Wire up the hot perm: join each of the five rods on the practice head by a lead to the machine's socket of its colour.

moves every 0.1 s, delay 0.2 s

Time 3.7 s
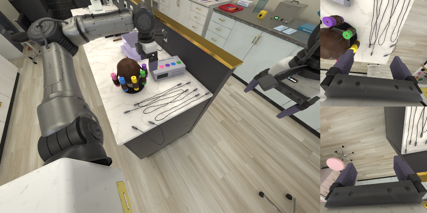C557 R578564298500600500452500588094e573533218 L486581368500600500548500412094e407547352 E562557

hold
R500498500 L500499500
R500495500e500495500 L500495500e500495500
R500489500e500489500 L500489500e500489500
R500484500e500483500 L500483500e500483500
R500479500e500480500 L500479500e500479500
R500474500e499477501 L500475500e500476499
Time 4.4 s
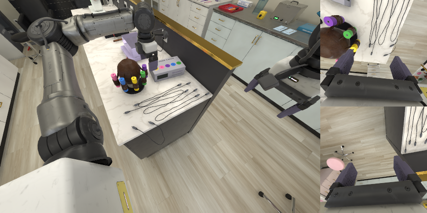C556 R578559300500600500452500588094e572528220 L486576370500600500548500412094e406542355 E562557

R500475500e499477501 L500475500e500476500
R500477500e499478501 L500477500e500477500
R500479500e500479500 L500478500e500478500
R500479500e500478500 L500479500e500478500
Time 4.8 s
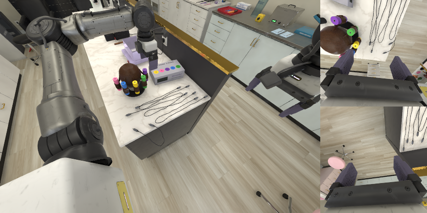C557 R580559301500600500452500588094e574528221 L488576371500600500548500412094e409541355 E562557

R500478500e500478500 L500478500e500478500
R500479500e500479500 L500479500e500479500
R500479500e500479500 L500479500e500479500
R500480500e500480500 L500481500e500480500
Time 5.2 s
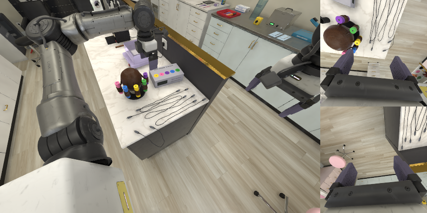C557 R578559296500600500453500588094e571529216 L487576367500600500547500412094e407542352 E562557

R500481500e500480500 L500481500e500481500
R500482500e500481500 L500481500e500482500
R500480500e500481500 L500480500e500480500
R500480500e500480500 L500481500e500480500
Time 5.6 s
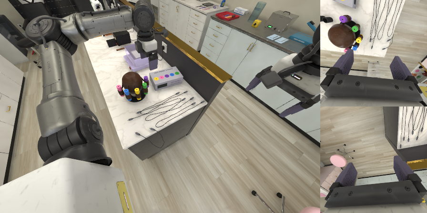C557 R579561296500600500453500588094e572529216 L488578367500600500547500412094e408542352 E562557

R500481500e500480500 L500481500e500480500
R500481500e500481500 L500481500e500481500
R500481500e500481500 L500481500e500481500
R500481500e500481500 L500481500e500481500
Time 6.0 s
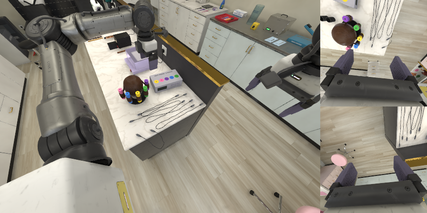C557 R579562298500600500452500588094e572531218 L486579368500600500548500412094e407545352 E562557

R500482500e501482500 L500482500e500482500
R500480500e501481500 L500480500e500481500
R500482500e501480500 L500482500e500481501
R500486500e502482499 L500486500e500484501
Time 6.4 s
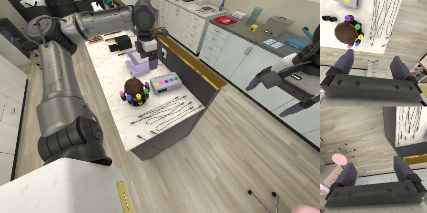C557 R580559297500600500452500588094e575528217 L488576366500600500548500412094e409542350 E562557

R500492500e502490500 L500492500
Re500496500
hold
hold
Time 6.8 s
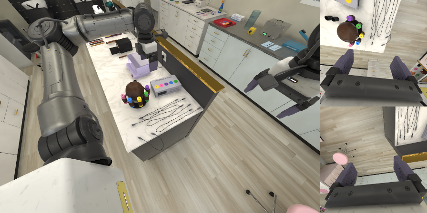C557 R577564297500600500453500588094e571533216 L486582367500600500548500412094e406547352 E562557

hold
hold
B500501500
B500505503
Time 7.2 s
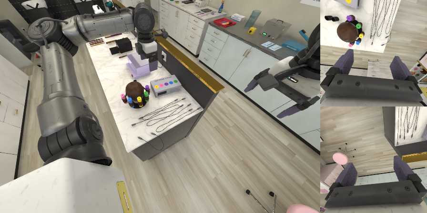C557 R577565297500600500453500588094e571533216 L485582367500600500548500412094e406547352 E562557

B500512507
B499520511
B499527515
B500535519
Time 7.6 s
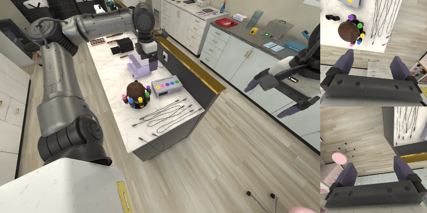C557 R576564300500600500451500587094e571533220 L483581368500600500549500413094e403546352 E562557

B501542523
B501549526
B501554530
B503559532
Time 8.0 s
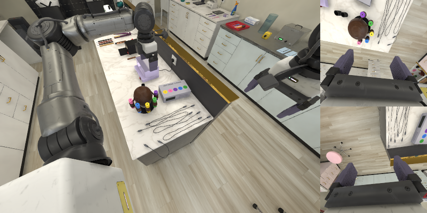C557 R572566308500600500450500587094e569535224 L479583376500600500550500413094e402548357 E562557

B505563535
B507567536
B509570538
B511572539
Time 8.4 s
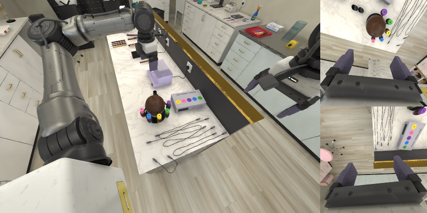C556 R571564313500600500448500586094e570533228 L476582378500600500552500414094e401547357 E562557

B514573540
B516572540
B517571539
B519568538
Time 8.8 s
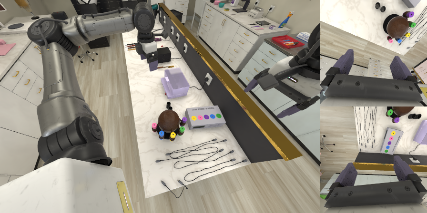C557 R574565308500600500449500586094e571534228 L479583374500600500551500414094e400548356 E562557

B521566537
B521562535
B521557533
B520551530
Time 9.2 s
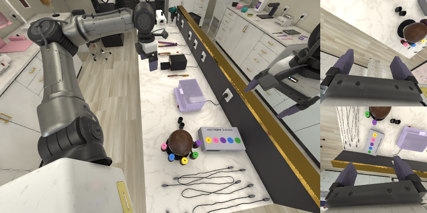C556 R574566313500600500449500586094e572534228 L480583379500600500551500414094e403548358 E562557

B519546527
B518540524
B516533521
B513526516
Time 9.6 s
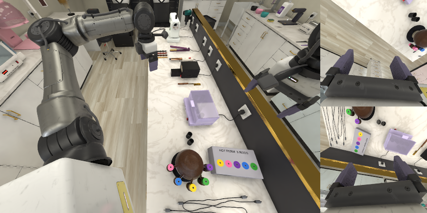C557 R575566304500600500451500587094e570535224 L482583373500600500549500413094e403549356 E562557

B510520512
B507513508
B504506504
hold
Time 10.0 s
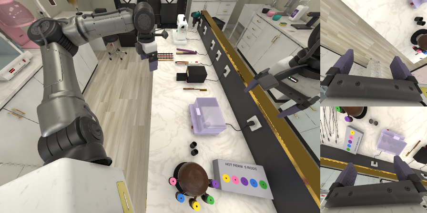C557 R572568299500600500452500588094e567537219 L480585369500600500548500412094e401550353 E562557

hold
hold
hold
hold
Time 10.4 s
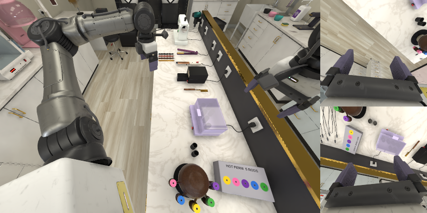C557 R578565297500600500452500588094e572533217 L485582367500600500548500412094e406547351 E562557

E490501
E468503
E438505
E406508
E378510
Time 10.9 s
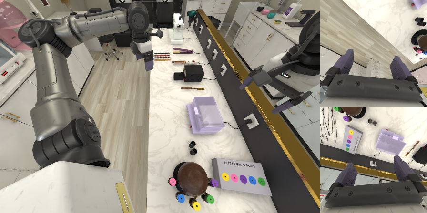C557 R575565300500600500449500586094e572533220 L480582366500600500551500414094e401547348 E553557

E355512
E341513
E336514
E341513
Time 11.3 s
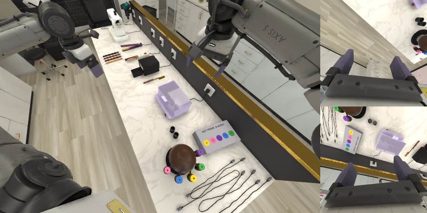C559 R540563326500600500416500554094e573532253 L426580344500600500584500446094e364545292 E518560

E354512
E375510
E403508
E436505
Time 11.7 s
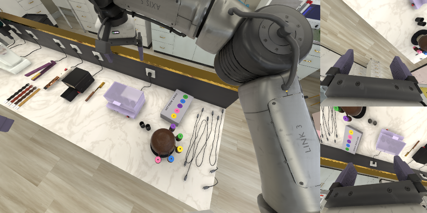C562 R471563332500600500400500491094e543532295 L371581276500600500600500509094e353546197 E487563

hold
hold
hold
hold
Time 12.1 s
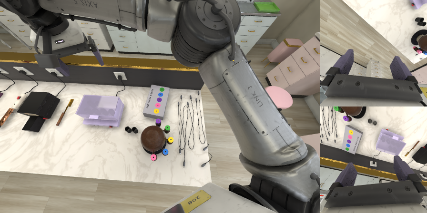C564 R436560319500600500409500459094e516528308 L360577232500600500591500542094e370542152 E474564

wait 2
R501501500500500500460
R505505502500501500460 L504502497500497500500e501502496
R510512506500502501460 L508505493500493500500e503502492
R519522511499504503500 L516509487500487500500e508496485
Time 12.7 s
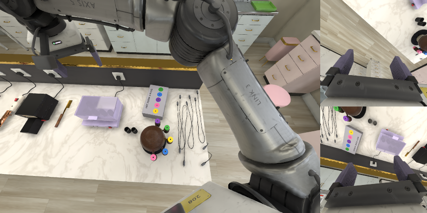C564 R435560318500600500410500457094e515528309 L361577230500600500590500544094e371542149 E474564

R527532515498505504460 L522512482500481500500e514488479
R535541519498507504460 L525514479500478500500
R540547521499508504460 L524514479500478500500
R542549523499508504460 L519510484500484499500
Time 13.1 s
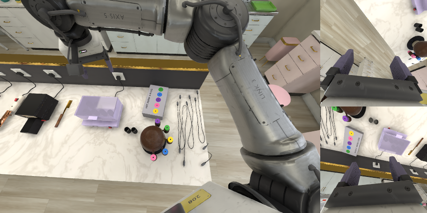C564 R446573324495600498407495464066e529534318 L369582223500600500576500565094e376538141 E474564

R542549523499508503463 L512506490500490499500
R542549523499508502500 L505503496500495500500
R542548523500507502500e545522510
R542549523500507502500 L500500500
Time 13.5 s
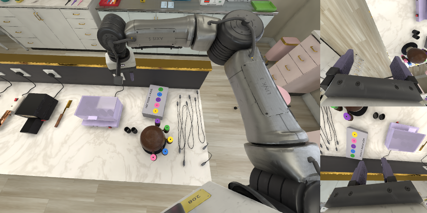C564 R466596335489599498403489477025e550545326 L374585218500600501563500577094e381533137 E474564

R542548523500508502500
R542549523501508501500
R542549524501507500500
R542549523501506499500
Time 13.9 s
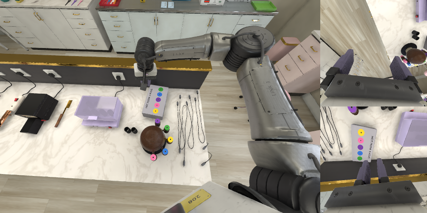C564 R482614343487599500402487486020e567556328 L374585218500600500564500577094e381533137 E474564

R543549523502507499500
R543548523502507499500e526519496
R543548524502506498500e523518495
R543549524502505498500e519520495
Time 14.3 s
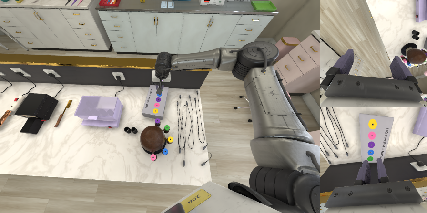C564 R502637354489599504401489497020e580565327 L374585218500600500564500577094e381532137 E474564

R543550523502505497500e518521494
R543549523502505497500e513521495
R543548524503504497500
R543548523503504496500
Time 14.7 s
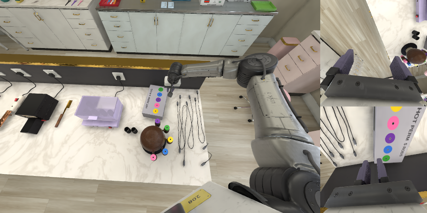C564 R518656362493600506400492503020e586575325 L374585218500600500564500577094e381533137 E474564

R542547522502504496500
R537543520502503496500
R530537516502502497500
R519527510502501498500
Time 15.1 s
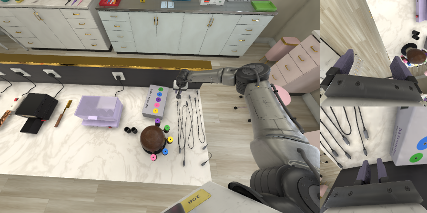C564 R537677372499600510400498508020e588584323 L374585218500600500564500577094e381533137 E474564

R510518506
R503510503501500499500
R501505501
hold
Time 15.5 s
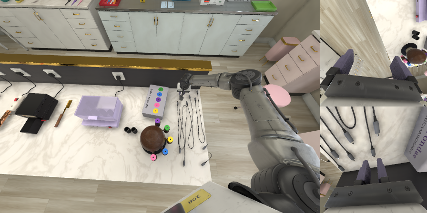C564 R541684375501599511400500509020e586589322 L374585218500600500564500577094e381533137 E474564

hold
hold
R500508499500501500500
R500517497
R499527494
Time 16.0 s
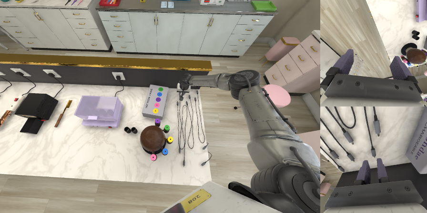C564 R541685375501599512400500509020e586590322 L374585218500600500564500577094e381533137 E474564

R499531494500501500500
R500529496
R500522498
R500514499
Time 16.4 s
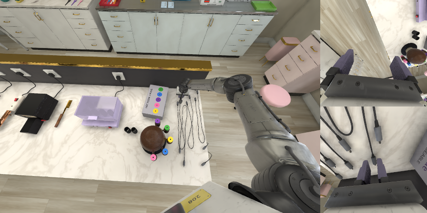C564 R541696373501599511401500510020e581598321 L374585218500600500564500577094e381533137 E474564

R500507500
R500503500
hold
R500501501500500500480
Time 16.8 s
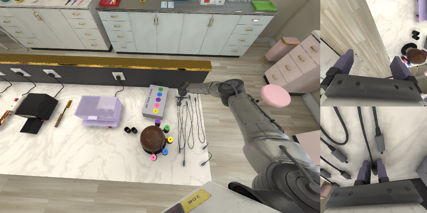C564 R541701372501599511401500511020e579601320 L374585218500600500564500577094e381533137 E474564

hold
hold
hold
hold
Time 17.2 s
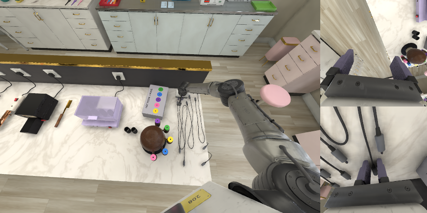C564 R541701372501599511401500510013e579601320 L374585218500600500564500577094e381533137 E474564

hold
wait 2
R500496500
R500492499500500501500
R499485496498502503500
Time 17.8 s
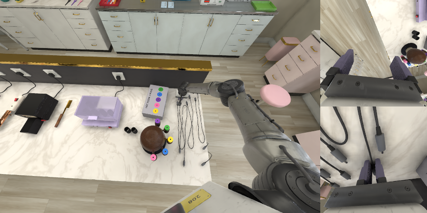C564 R541701372501599511401500511013e579600320 L374585218500600500564500577094e381533137 E474564

R498480491495506506500
R495477484492510510500e522484500
R492477477489514515500
R488479472486517519500
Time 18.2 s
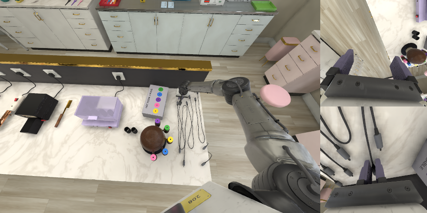C564 R540694370496600507401495516013e586595320 L374585218500600500564500577094e381532137 E474564

R485480469484519521500
R481481469483520522500
R478481470483520523500
R476481472483521523500
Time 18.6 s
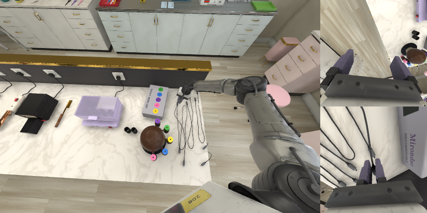C564 R535685358469595492413475543013e599594316 L374585218500600500564500577094e381533137 E474564

R474481474483521523500
R472481477483520523500
R471481478484520523500
R469481480484520523500
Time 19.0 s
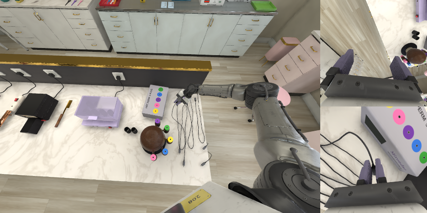C564 R524677347437576486441465573013e607598310 L374585218500600500564500577094e381533137 E474564

R469482482484521523500
R468483483483521523500
R468483484483520522500
R467484486484519522500
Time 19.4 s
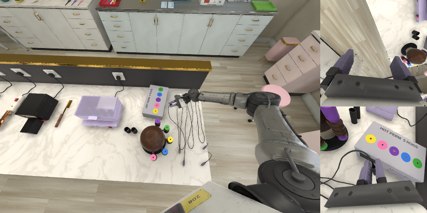C564 R511670339412548494478471593013e611608302 L374585218500600500564500577094e381533137 E474564

R467486489485519521500
R469492492487516517500
R471497495490513513500
R474504499495508508500
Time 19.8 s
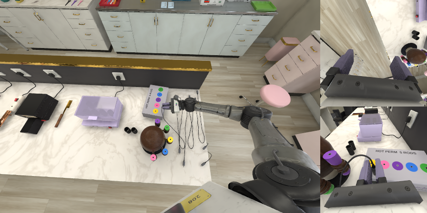C564 R496663333403518514513494599013e607624290 L374585218500600500564500577094e381533137 E474564

R480510501498504504500
R487512502499501502500
R493511502
R498509500e495502501
